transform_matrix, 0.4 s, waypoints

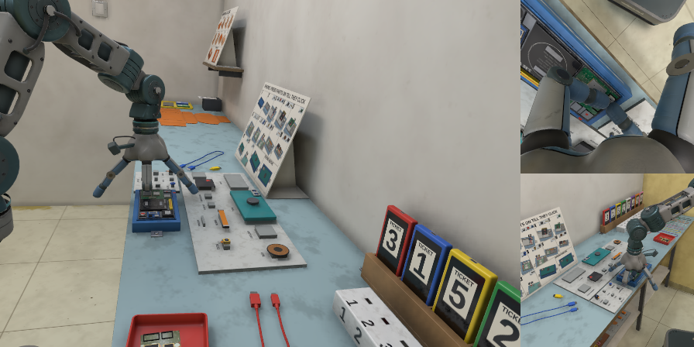R 491 -3 19, 1 -8 -100, 35 93 -7, 1, tips 0 -9 128, 116 0 144, 0 11 128, -116 0 145. Camera 178 -834 389, 60 74 -31, 80 -60 11
matrix: -0.935 0.354 0.009 0.491 0.352 0.933 -0.078 -0.003 -0.036 -0.069 -0.997 0.019; gripper: 0.001; thumb: 0.000 -0.009 0.128; index: 0.116 0.000 0.144; middle: 0.000 0.011 0.128; ring: -0.116 0.000 0.145

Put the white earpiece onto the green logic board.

matrix: -0.936 0.352 0.008 0.491 0.351 0.933 -0.078 -0.002 -0.035 -0.070 -0.997 0.017; gripper: 0.003; thumb: 0.000 -0.011 0.128; middle: 0.000 0.012 0.127
